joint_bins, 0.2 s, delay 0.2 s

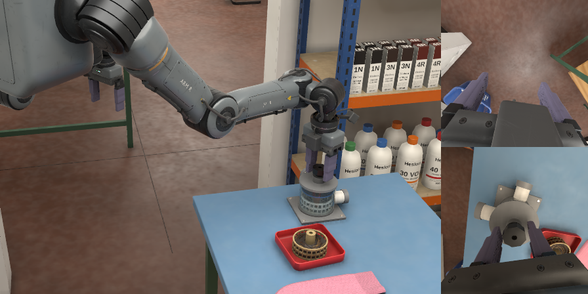R joints 36 5 7 54 70 -90 112, 557 -403 117, 0 0 -100, -19 -98 0, 47. L joints 15 3 5 84 8 -99 -14, 515 312 110, 0 0 -100, 0 -100 0, 94. Torso joints 619. Base. Camera -739 -1063 975, 70 52 -49, 61 -79 2

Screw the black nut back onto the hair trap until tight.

122 130 125 136 112 123 103 128 128 128 128 128 128 128 128 255 128 128 128 128
